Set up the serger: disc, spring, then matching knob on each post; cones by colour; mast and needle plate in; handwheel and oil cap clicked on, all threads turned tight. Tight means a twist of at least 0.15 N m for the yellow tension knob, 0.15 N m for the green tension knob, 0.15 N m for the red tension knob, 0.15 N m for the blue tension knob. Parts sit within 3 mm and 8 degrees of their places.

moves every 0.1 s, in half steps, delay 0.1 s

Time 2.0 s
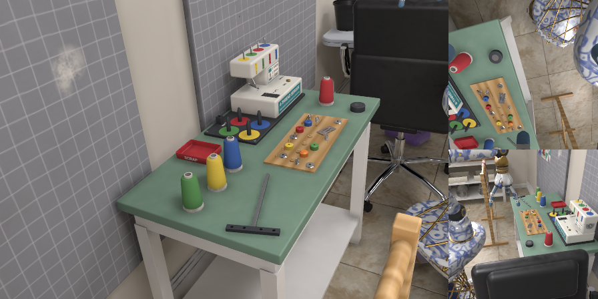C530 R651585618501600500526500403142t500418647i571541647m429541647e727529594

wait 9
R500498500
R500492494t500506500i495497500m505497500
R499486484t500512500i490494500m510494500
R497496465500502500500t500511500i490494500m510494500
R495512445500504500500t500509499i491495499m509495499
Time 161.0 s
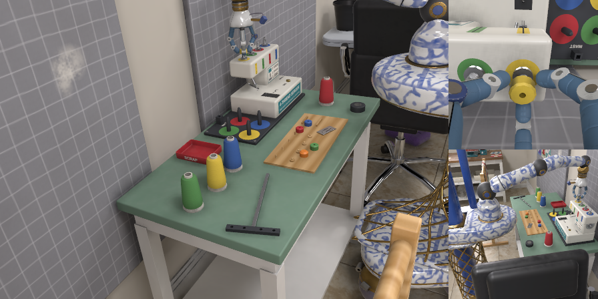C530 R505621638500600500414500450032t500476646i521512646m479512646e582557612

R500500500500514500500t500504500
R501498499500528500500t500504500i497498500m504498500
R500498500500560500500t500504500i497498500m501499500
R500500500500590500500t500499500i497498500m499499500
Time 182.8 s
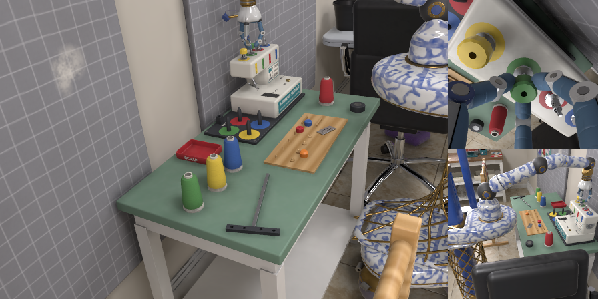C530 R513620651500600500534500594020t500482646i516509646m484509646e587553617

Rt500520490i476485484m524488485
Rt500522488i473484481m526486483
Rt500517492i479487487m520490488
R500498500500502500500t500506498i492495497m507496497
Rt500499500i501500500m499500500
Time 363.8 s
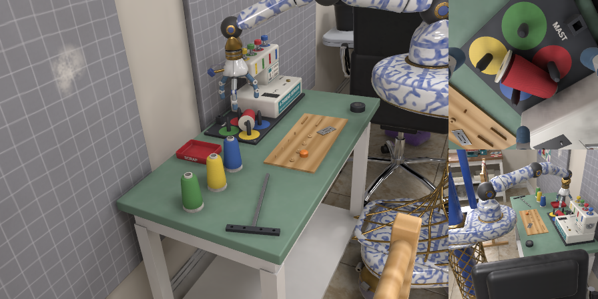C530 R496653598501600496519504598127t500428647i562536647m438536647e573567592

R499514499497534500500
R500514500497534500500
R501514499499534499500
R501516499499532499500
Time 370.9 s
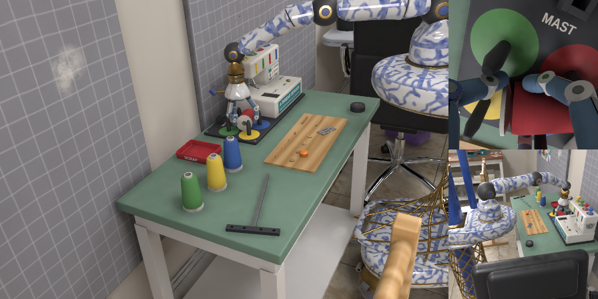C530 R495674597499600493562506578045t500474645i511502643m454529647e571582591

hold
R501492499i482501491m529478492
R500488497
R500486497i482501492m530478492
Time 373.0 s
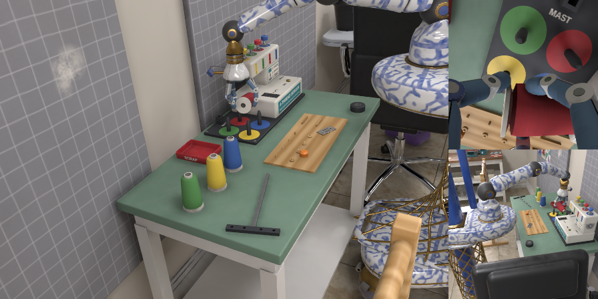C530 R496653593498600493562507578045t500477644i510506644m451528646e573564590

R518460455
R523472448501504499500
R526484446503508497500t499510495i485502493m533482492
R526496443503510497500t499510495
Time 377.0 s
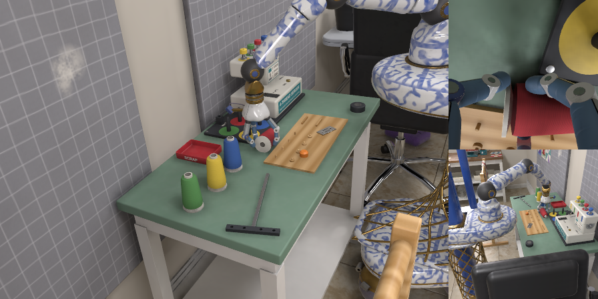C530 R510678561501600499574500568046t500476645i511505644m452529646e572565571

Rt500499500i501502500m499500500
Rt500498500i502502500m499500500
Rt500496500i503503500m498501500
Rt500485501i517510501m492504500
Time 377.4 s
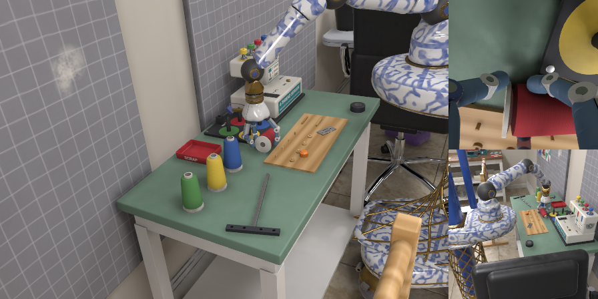C530 R510678561501600499574500568050t500475645i512507644m449531646e572565571

Rt500479501i525515502m488506500
Rt500477501i530517502m486507500
Rt500479501i526515501m487507500
Rt500481501i526515500
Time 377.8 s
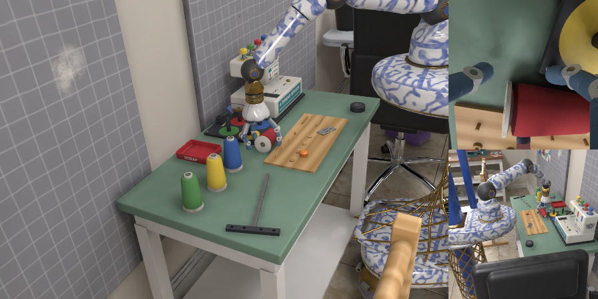C530 R510678561501600499574500568090t500453646i534520646m437536646e572565571

Rt500486500i516509499
Ri508505500
Ri502501500
R499498501
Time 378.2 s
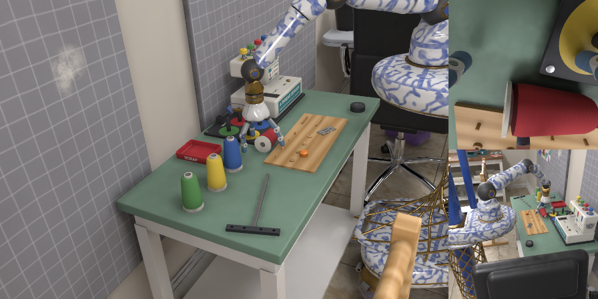C530 R510678561501600499574500568127t500434647i557533646m429541646e572565571

hold
hold
R499498501m502499500
R498498504501502501500m503498500
R501498507m503498500
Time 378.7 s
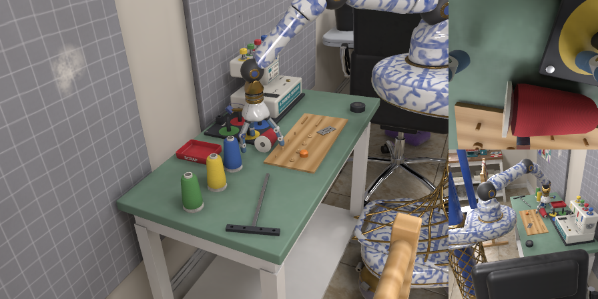C530 R510677561501600499574500568127t500433646i557533647m429541646e572565571

R505498514499506501500i503501499m503498500
R509498522496510501500i504501499m503498500
R512500527497512503500i505502499m504498500
R518500527497514503500m504498500
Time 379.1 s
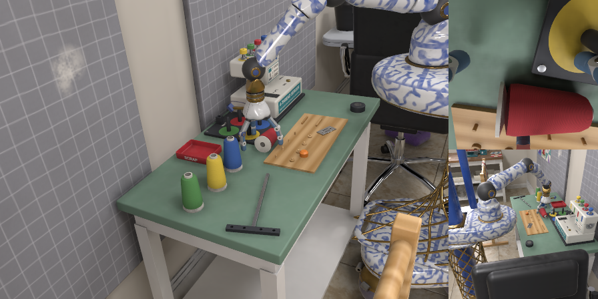C530 R510677564500600498577501564123t500433646i557533647m434538647e572563572

R516498526497514503500i500501500m504498500
R513498523497512500500i499499500m504498500
R509500516497508500500m503498500
R507500510499506501500i499499500m503498500
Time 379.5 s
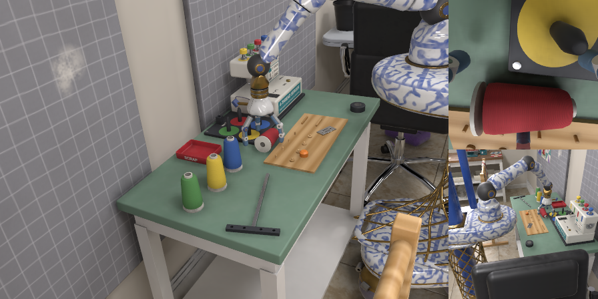C530 R514677569498600496583504556121t500433646i559534646m440535647e574559576

hold
hold
hold
R499500501t500503500i496498500m504498500
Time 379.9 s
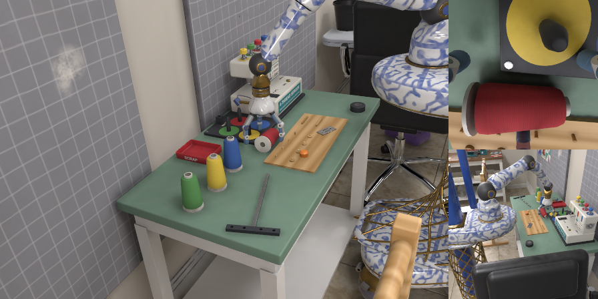C530 R514677570497600495584505554118t500433646i559533646m442534647e574558577

R497500503t500504500i495497500m505497500
R497500503i495497500
Rt500503500i495497500m505497500
R499498501i495497500m505497500
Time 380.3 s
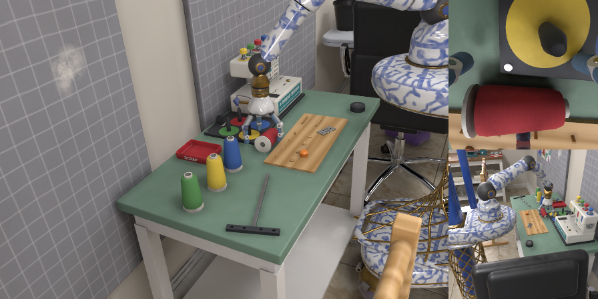C530 R514677571498600495584505554109t500437646i554531646m446531646e574558577

Rt500503500i495497500m505497500
Rt500503500i495497500m505497500
Rt500504500i495497500m505497500
Rt500504500i495497500m505497500
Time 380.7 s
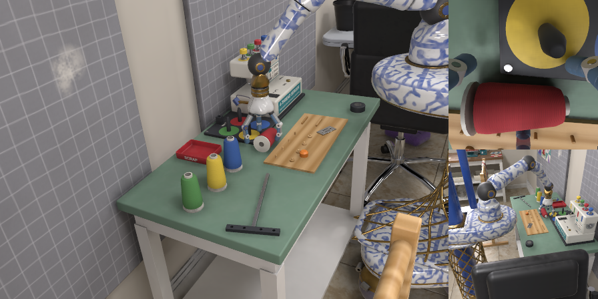C530 R513677571498600495584505554098t500440646i548527646m452528646e574558577

Rt500504500i495497500m505497500
Rt500504500i495498500m505497500
Rt500504500i495498500m504497500
Rt500504500i495498500m504497500
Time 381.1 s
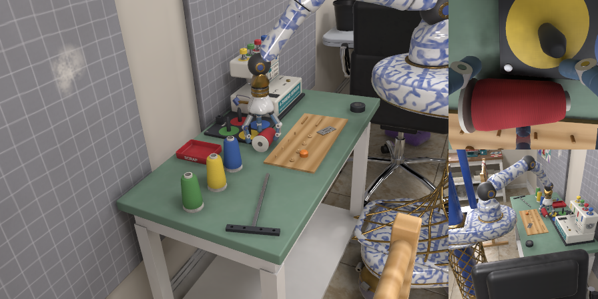C530 R514677571498600495584505554086t500445646i542524646m457525646e574558577

Rt500505500i496497500m504498500
Rt500505500i496497500m504498500
Rt500505500i496497500m504498500
Rt500505500i496498500m504498500
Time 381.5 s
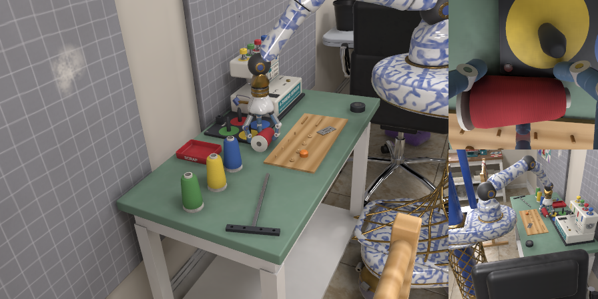C530 R514677571497600495584505554075t500451646i537521646m461523647e574558577

R500500500t500505500i496498500m500501500
Rt500505500i496498500m499501500
Rt500505500i496498500
Rt500505500i496498500
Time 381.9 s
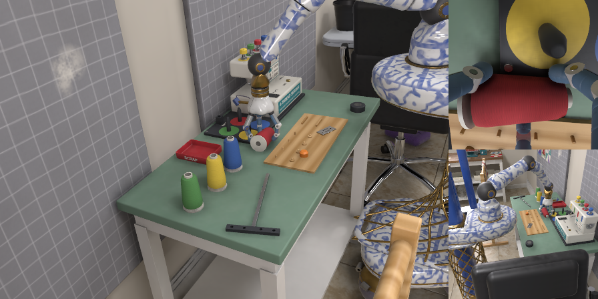C530 R513677571497600495584505554068t500457646i533519646m461523647e574558577

Rt500505500i496498500
Rt500505500i496498500
Rt500505500i496498500
Rt500505500i497498500
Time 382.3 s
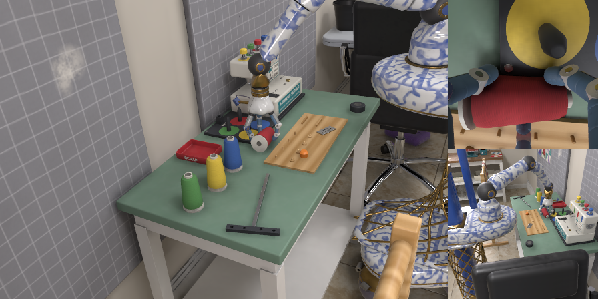C530 R513677571497600495584505554061t500463646i528516646m461523647e574558577

Rt500505500i497498500
Rt500505500i497498500
Rt500505500i496498500m500499500
Rt500505500i496498500
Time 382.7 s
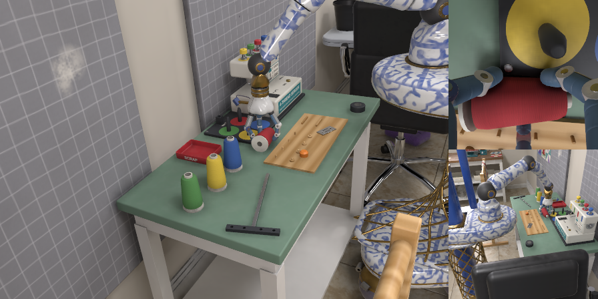C530 R513677571497600495584505554056t500468647i525514646m460524647e574558577

Rt500505500i496498500m500499500
Rt500506500i501500500
Rt500506500i501501500
Rt500506499m500499500
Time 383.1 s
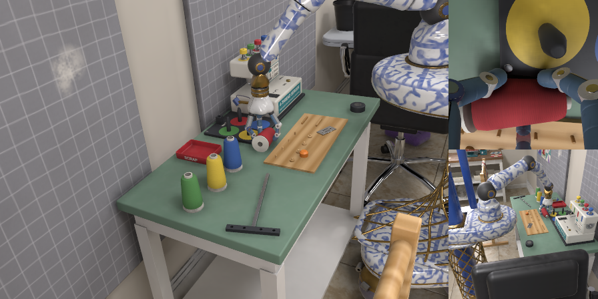C530 R513677571497600495584505554052t500473647i523513646m458524647e574558577

Rt500507499
Rt500507499m500499500
Rm500499500
Rt500506500m500499500
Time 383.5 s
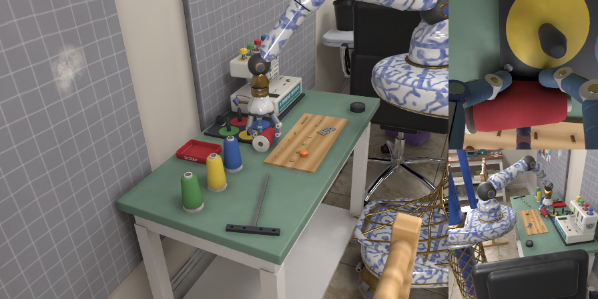C530 R513677571498600495584505554051t500478647i523514647m456526647e574558577

Rt500506500m500499500
Rt500507499
Rt500508499m500499500
Rt500507499m500499500
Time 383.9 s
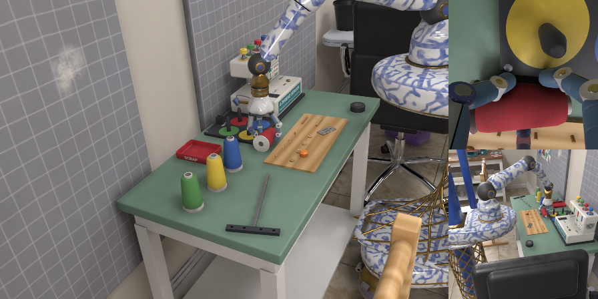C530 R513677571498600495584505554049t500483647i523514647m453527647e574558577

Rt500507499m500499500
Rt500507499m500499500
Rt500507499m500499500
Rt500507499m500499500
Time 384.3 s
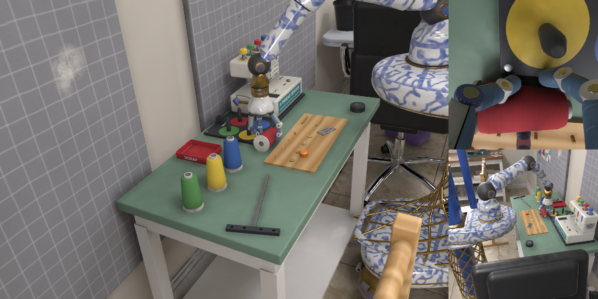C530 R513677571498600495584505554048t500489647i523514647m450529646e574558577

Rt500504497i496497498m506496500
Rt500511493i485491494m518489499
Rt500517488i477486488m529482496
Rt500519488i478488487m532480494
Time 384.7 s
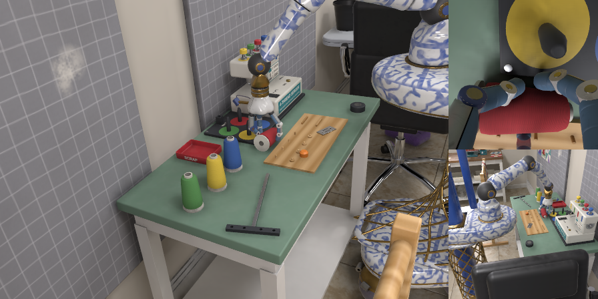C530 R513677571498600495584505554038t500494645i515508643m450530646e574559577

Ri487493492m533480494
Rm532479494
R500496500
R499486499
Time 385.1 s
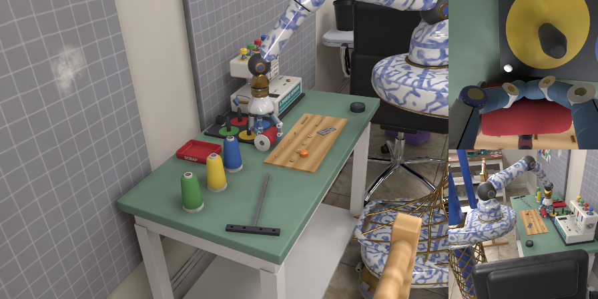C530 R513677571497600495584505554030t500496644i507505639m451531646e574559577

R500474497
R499468496500496503500
R497468494501488507500
R499474493502480511500
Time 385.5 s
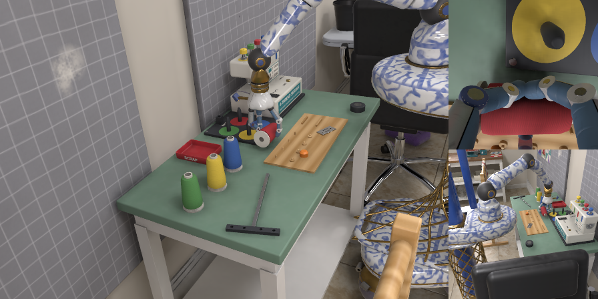C530 R513672570496600495582506556030t500496644i507505639m451531646e575555577

R499476490502474517500
R499480490504472519500
R499480493505470520500
R499482490506468521500
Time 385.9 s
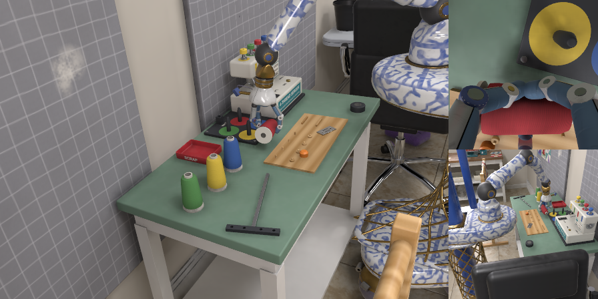C530 R512668568485599496569513571030t500496644i507505639m451531646e578548576

R499484490509468522500
R498486489509470522500
R498486489509470522500
R499488490511470520500
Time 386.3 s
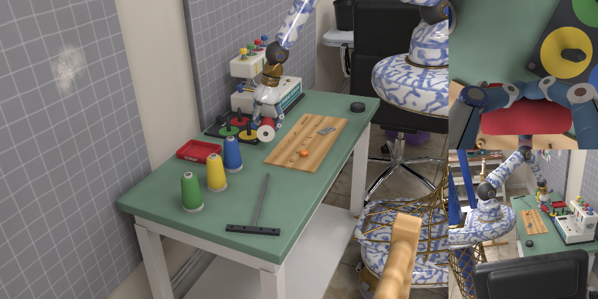C530 R511665566470595497549518585030t500496644i506505639m451531646e581542575

R498488489512470519500
R498490489513470520500
R498490489515472522500
R498490489515472522500
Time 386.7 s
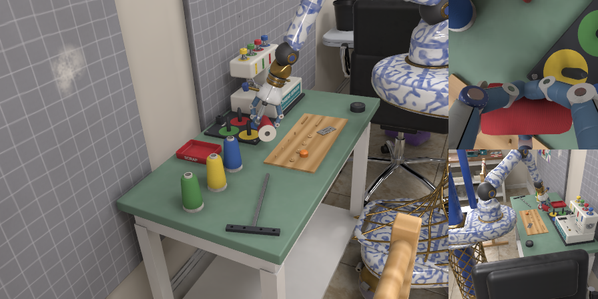C530 R510663564457590497526515595030t500496644i506505639m451531646e583539570

R498492489516472520500
R498494489516472520500
R498494486518474522500e512510428
R496494487519474520500e514516421
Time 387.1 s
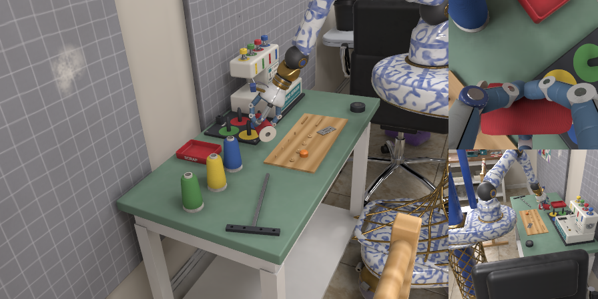C530 R509661561444583497504506600030t500496644i506505639m451531646e585539560

R496494487521474522500e514522424
R498494489521476522500
R496494487521476522500
R496496487523476522500
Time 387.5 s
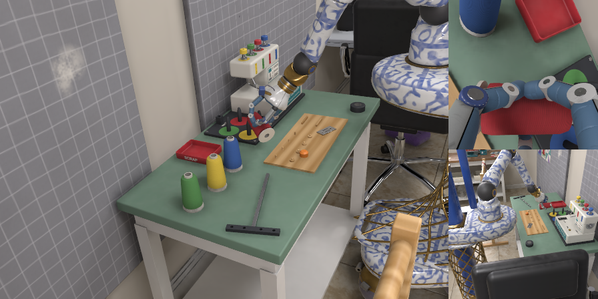C530 R508660558433574497486491599030t500496644i506505639m451531646e587542545

R496498487523478522500
R496500487523478522500
R496500487523478522500e515548442
R496500487523480522500e517552443
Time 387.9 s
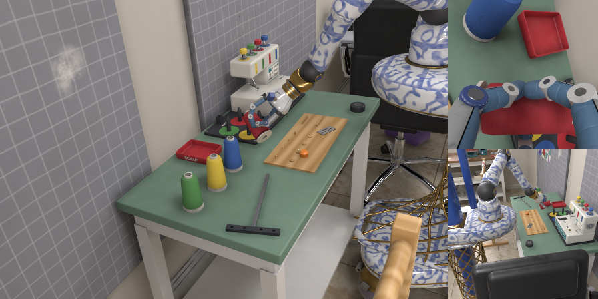C530 R507659556423563496472472592030t500496644i506505639m452531646e590550533

R496500484525480523500e519556444
R495500486526480522500e519558450
R496502487526482522500
R496504487525482523500
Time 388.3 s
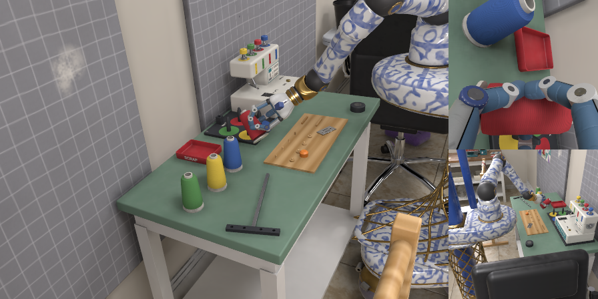C530 R505659553415551494465451580030t500496644i506505639m451531646e593561522

R496504484525482523500
R495506486528482524500
R495508486528484524500e524574467
R495510486528486524500
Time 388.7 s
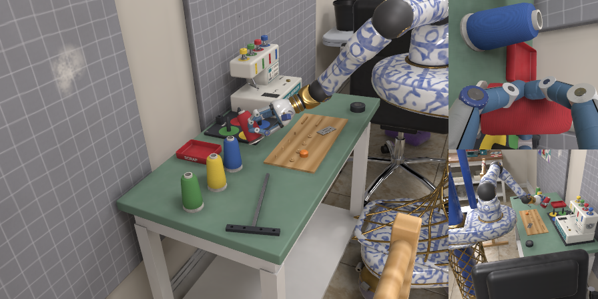C530 R504660549408538491465432564030t500496644i506505639m451531646e597574515

R496512484526486525500
R496516487525486523500
R498516489522488521500
R497518491518492516500
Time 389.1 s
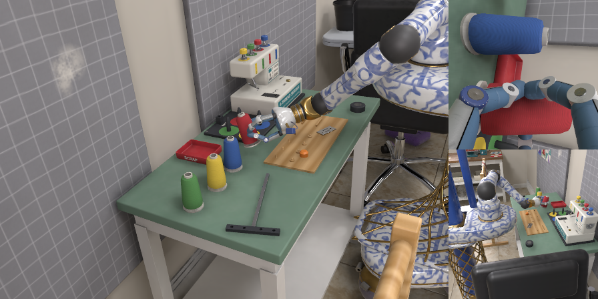C530 R503663546404525487472416547030t500496644i506505639m451531646e602589510

R499520496512494510500e511548498
R499524496505496506500
R500526497503498503500
R500516500
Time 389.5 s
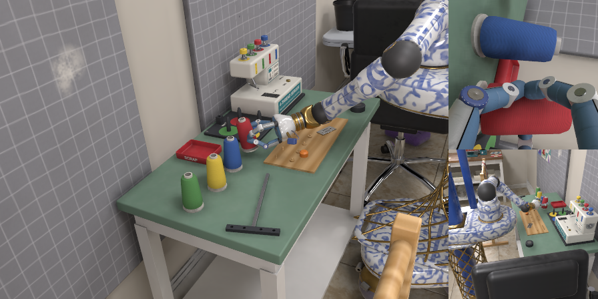C530 R502667545403520484476411539030t500496644i506505639m451531646e604599510

hold
R500500500
hold
Rt500515491i493495496m529480495
R500500500t500512493i496497498m526482496
R500502500t500511494i498498499m523483497
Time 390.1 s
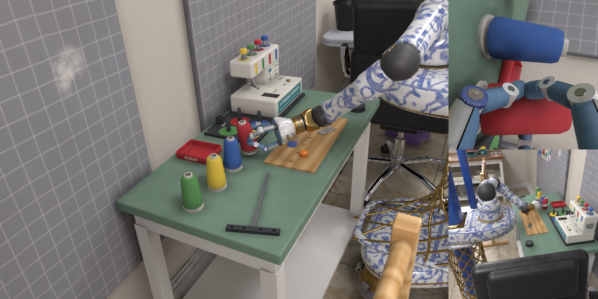C530 R502669545403520485476411539030t500496644i506505639m451531646e603601511

R500506500t500510495i499499500m521485498
R500506500t500509495i500499500m520486498
R501504501i500499500m519487498
R501504501t500509495i501500500
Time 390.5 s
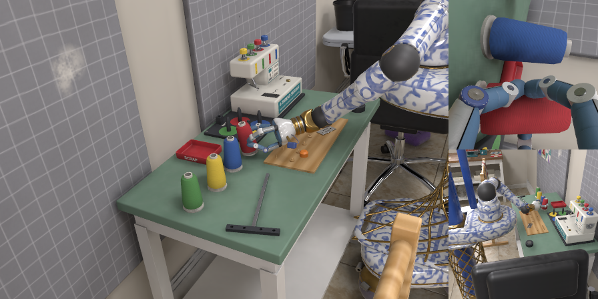C530 R502670545403520484476411539032t500495645i507505640m451531646e603602511

R501506501m518487499
R500506500t500508496
R500506500m518488499
R500504500m518488499
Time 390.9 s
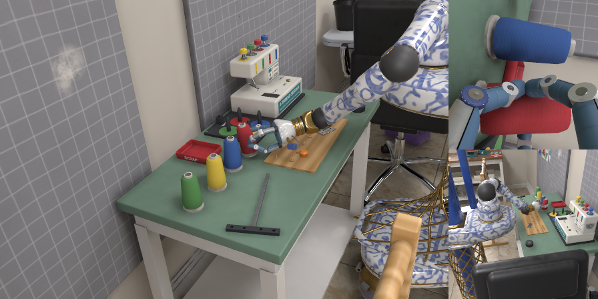C530 R502671545403519485476411539033t500495645i509505641m451530646e603602511

R500504500i501500500
R500506500m517488499
R504506502
R500498500
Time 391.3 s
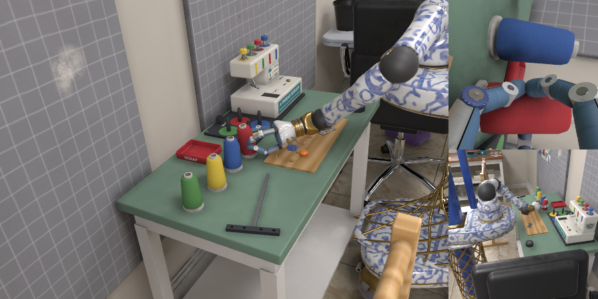C530 R502672545403519485476411539033t500495645i509506641m451531646e603603512

R497498500
hold
R500500500
hold
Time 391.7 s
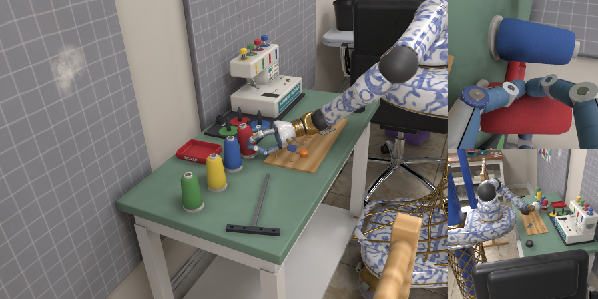C530 R502672545403519485476411539033t500496645i509506641m451531646e603603512

hold
R504502502
R507504502
R507504502
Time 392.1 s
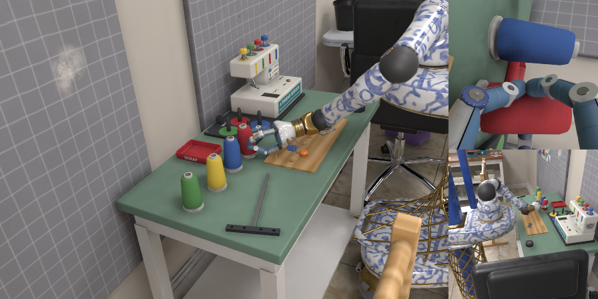C530 R502672545403519485476411538033t500495645i509506641m451531646e603603512

R506504503
R504504502
hold
R501500501
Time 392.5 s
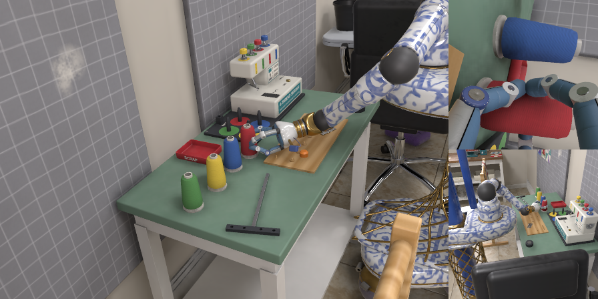C530 R504673545403519485476411538033t500496645i509506641m451532646e603604512

hold
R500500500
hold
Rt500506496i501500501m516487499
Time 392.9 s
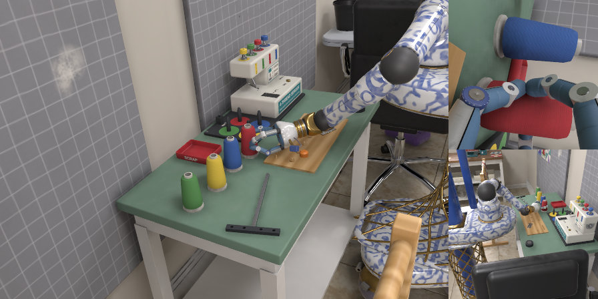C530 R504673545403519485476411538033t500496645i509506641m451532646e603604512

R497498500499504493500t500492501i510505504m512490500
R497496500498510489500t500466505i528516507m503495501
R499496499498512486500t500454503i539522505m497498500
R500498497498512483500t500454500i532519502m495500500
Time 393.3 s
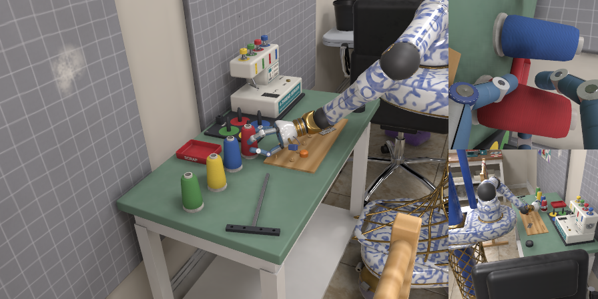C530 R504672546404524489474412541057t500476649i526515647m453529647e603601511

R501502499498514480500t500460495i519511499
R504506499499516479500t500468493m498501500
R506506497499516479500t500475493
R504506496498516477500t500479494
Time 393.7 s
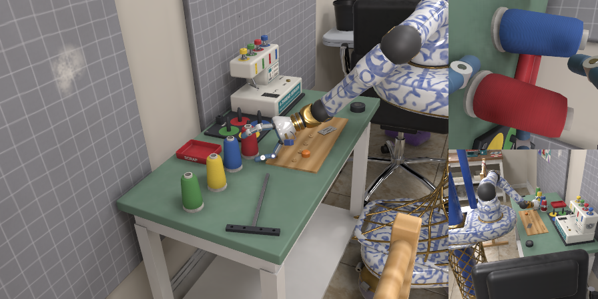C530 R503671546407538497465418545102t500443646i551530647m448530647e602589510

R501504499497516476500e496450504
R501502499497514473500t500481497
R501500499498514472500
R500498500497514470500t500485499
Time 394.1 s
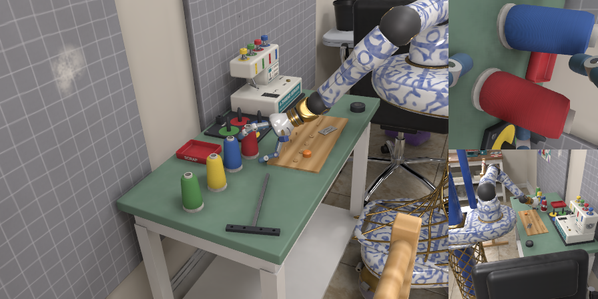C530 R504671546415553506457426552106t500436643i552530647m448530647e601578511

R500496503495514469500t500488499
R498494504495512469500t500492500
R497492506497510467500t500497501
R494490508494510467500t500504502
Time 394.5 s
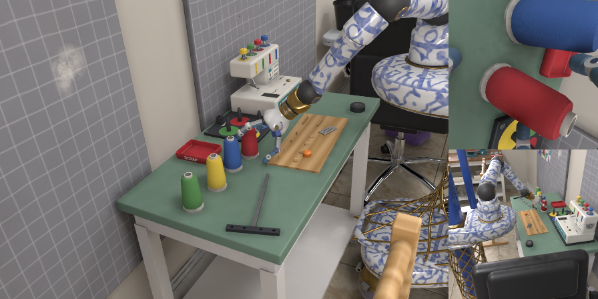C530 R504670546429570511448438558113t500425643i552530647m448530647e596564519

R493488510494508467500t500511503
R491488508494506467500t500512502
R493488507493506469500t500509501
R493488510493504469500t500505500
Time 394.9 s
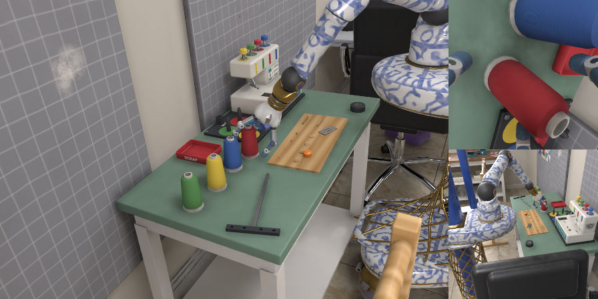C530 R503668548448585512439453564106t500437646i552530647m448530647e588553534

R491490511493502469500
R490490510493502469500
R491492508491500470500
R494492508492498471500
